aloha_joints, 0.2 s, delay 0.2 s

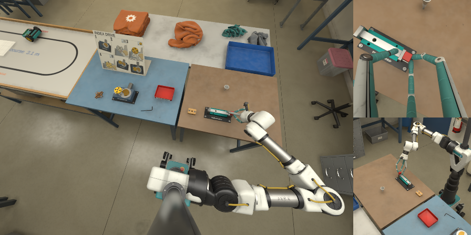R joints 122 84 -119 135 72 -62 146, 554 -329 929, 47 16 -87, 4 -99 -16, 31, tips 0 -50 201, 8 -1 198, -7 0 199. Torso joints 284. Base. Camera 110 -3 1783, 35 9 -93, 22 -97 -1
[2.122, 1.464, -2.073, 2.363, 1.260, -1.080, 2.544, 0.18, 0.000, -0.050, 0.201, 0.008, -0.001, 0.198, -0.007, 0.000, 0.199, 0.284, 0.000, 0.000, 0.000]

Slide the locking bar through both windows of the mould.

[2.123, 1.457, -2.070, 2.371, 1.264, -1.080, 2.549, 0.20, 0.000, -0.055, 0.200, 0.007, -0.002, 0.198, -0.002, -0.009, 0.198, 0.284, 0.000, 0.001, 0.000]
